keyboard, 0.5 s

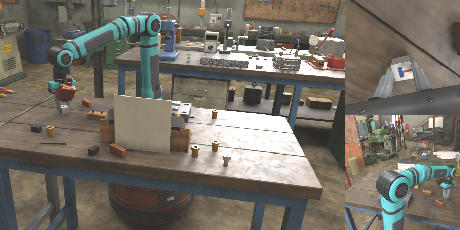R -465 493 1299, 0 100 0, 78 0 63, 35. Base. Camera 524, 2 36 93, 100 -5 0

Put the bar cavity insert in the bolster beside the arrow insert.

> d43 r41 w3 q5 x10
